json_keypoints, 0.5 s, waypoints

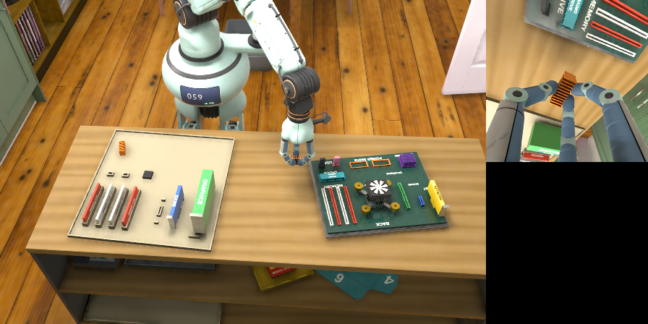R 515 350 138, 11 -1 -99, 99 -1 11, 16, tips 0 -23 147, 13 7 146, -8 7 147. Base. Camera 1472 325 1176, -67 -9 -74, -9 100 -4
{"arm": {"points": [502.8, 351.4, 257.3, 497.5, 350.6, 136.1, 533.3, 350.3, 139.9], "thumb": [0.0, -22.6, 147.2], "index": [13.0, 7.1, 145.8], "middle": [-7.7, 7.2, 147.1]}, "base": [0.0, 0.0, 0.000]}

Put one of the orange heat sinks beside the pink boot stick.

{"arm": {"points": [426.8, 521.0, 234.6, 428.5, 520.7, 114.2, 449.1, 523.7, 116.3], "thumb": [0.0, -15.0, 144.3], "index": [13.4, 4.5, 145.5], "middle": [-4.9, 0.1, 144.6]}, "base": [0.0, 0.1, 0.000]}
